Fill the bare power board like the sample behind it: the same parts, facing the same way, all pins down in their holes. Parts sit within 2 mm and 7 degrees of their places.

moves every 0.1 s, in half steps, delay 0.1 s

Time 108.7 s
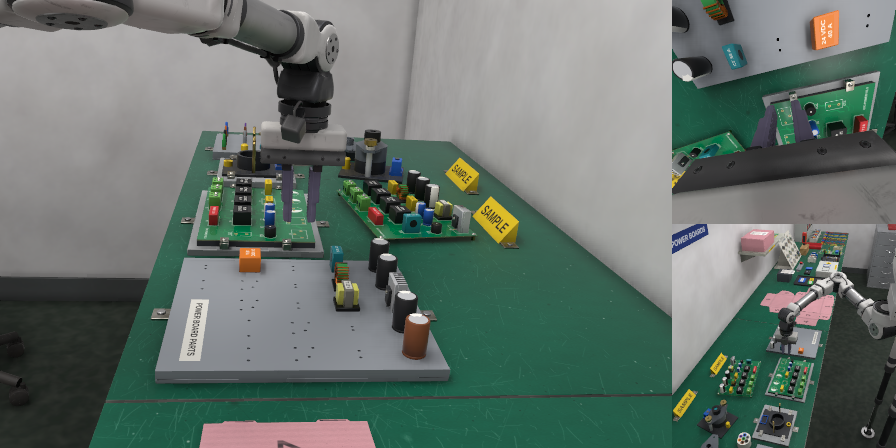C520 R497576458500600499401500487021e448500383

R555506434
R539510450
R524512469500500500500
R512508486
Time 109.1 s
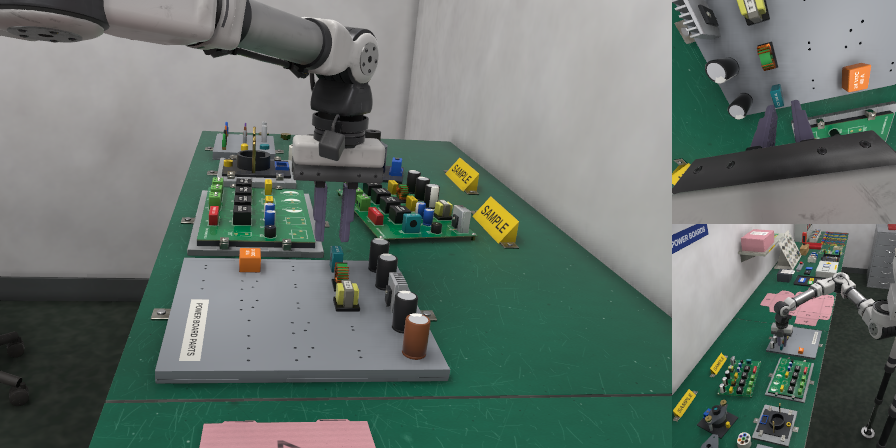C520 R506577446500600499401500487021e446502381

hold
hold
hold
hold
R500512500
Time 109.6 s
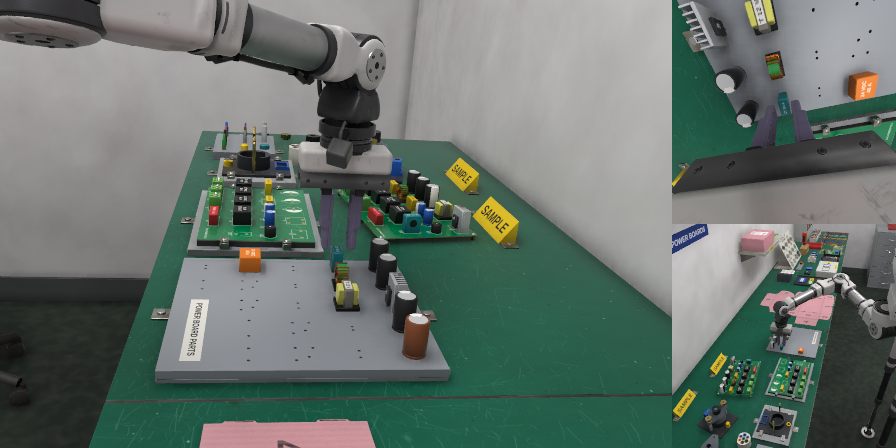C520 R507578445500600499401500487021e446503380

R498522501
R498524501
R501516502
R500510500
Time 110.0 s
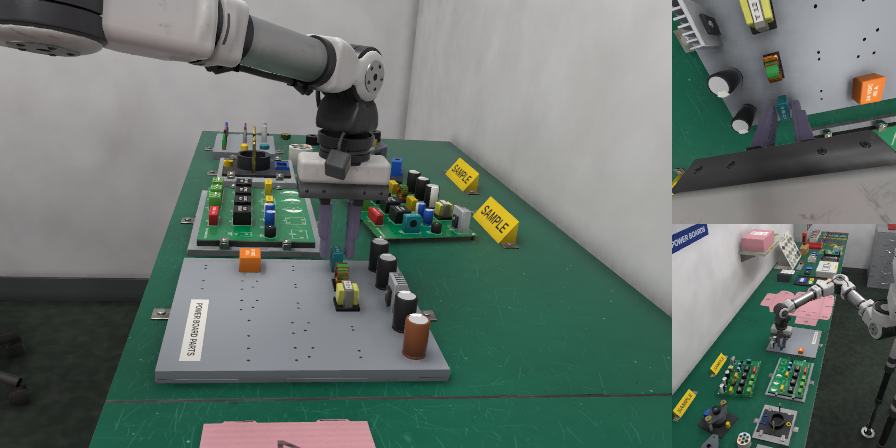C520 R507581445500600499401500487021e446504380

hold
hold
R500500500502500499478
hold
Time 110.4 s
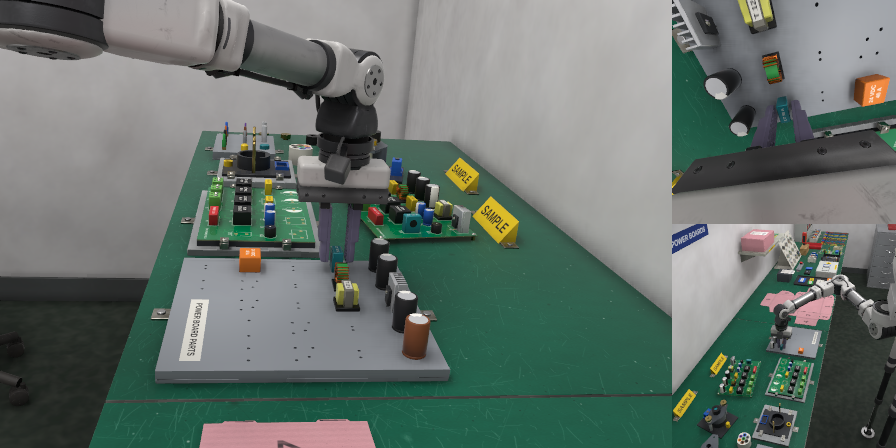C520 R507582445500600499401500487021e446505380

R500500500500500500500
hold
hold
hold
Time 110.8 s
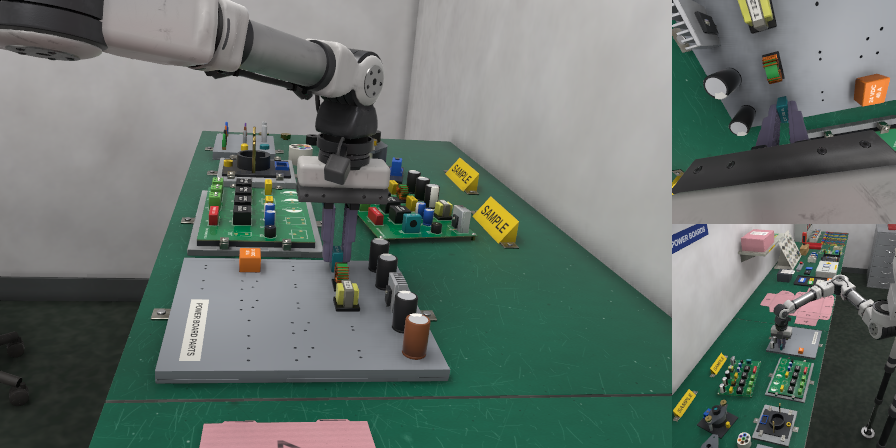C520 R507582445500600499401500487013e446505380

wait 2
R496484501500496500500
R491468505500488500500
R476452516500468500500
R459448528500446500500
R441462538500422500500e489492493
